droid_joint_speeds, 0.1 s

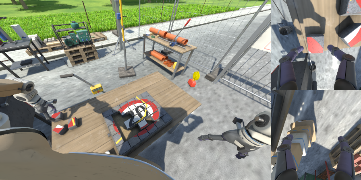R joints 107 46 -118 126 -70 0 -95, 307 -296 1007, 0 0 -100, -14 -99 0, 126, tips 0 -74 146, 0 74 147. L joints 56 80 -103 52 -48 22 117, 187 710 866, 0 0 -100, -69 -73 0, 69, tips 0 42 146, 0 -44 147. Torso joints 616. Base. Camera 90 30 1485, 64 24 -73, 35 -94 0

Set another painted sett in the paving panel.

[0.00, 0.00, 0.00, 0.01, 0.00, 0.00, 0.00, 0.00, 0.000, 0.000, 0.000, 0.000, 0.000, 0.000, -0.18, -0.17, -0.02, -0.22, 0.18, 0.13, 0.07, 0.55, 0.000, -0.010, 0.000, 0.000, 0.036, 0.000, 0.000, 0.000, 0.000, 0.00]
